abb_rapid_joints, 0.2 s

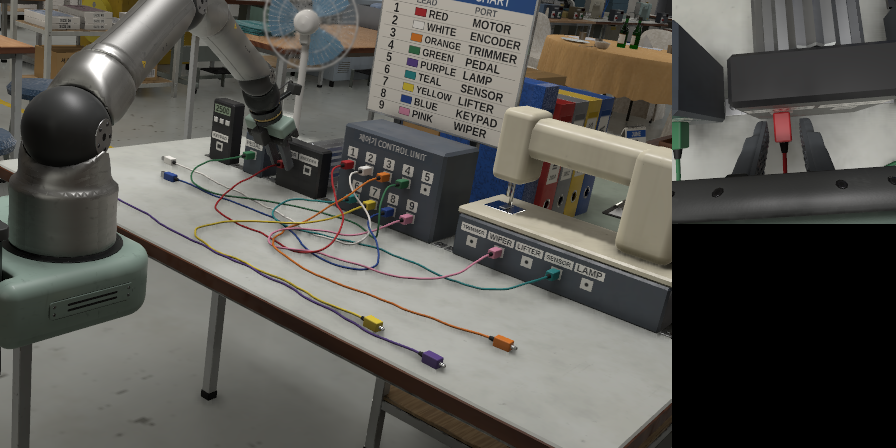R joints -29 61 -12 62 -4 31 28, 769 261 866, 49 0 -87, 0 -100 0, 30. Torso joints 515. Base. Camera -615 -978 1364, 75 58 -32, 64 -76 14
MoveAbsJ [-28.8,60.7,-11.9,62.2,-3.9,30.9,28.1], vmax, fine, tool0;
g_MoveTo 29.7;
Set_torso [514.6];
Set_base [0.0,0.0,0.0];

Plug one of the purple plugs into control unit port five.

MoveAbsJ [-29.0,60.4,-11.9,62.4,-3.9,31.0,28.2], vmax, fine, tool0;
Set_base [0.0,0.2,0.0];
